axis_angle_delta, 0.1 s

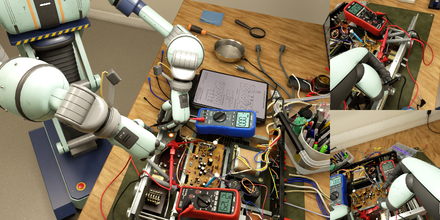R 714 92 313, -32 59 -74, 94 28 -19, 12, tips 15 28 124, 15 65 125, 6 43 74, -10 40 66. L 581 190 151, -29 -37 -88, -95 1 31, 4, tips 15 -31 123, 24 -49 124, 5 -51 124, -10 -43 56. Camera 1066 -112 879, -55 35 -75, 49 87 5

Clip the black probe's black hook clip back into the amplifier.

right position: 0.0 0.0 0.0; gripper: 1.1; thumb: 0.0 0.0 0.0; index: 0.0 0.0 0.0; middle: 0.0 0.0 0.0; ring: 0.0 0.0 0.0
left position: -0.2 -0.5 0.1; rotation: 0.55 0.47 -0.69 1.5; gripper: 0.0; thumb: 0.2 -2.6 -1.0; index: -0.5 1.3 -0.7; middle: 0.0 1.0 -0.6; ring: 0.0 0.0 0.0
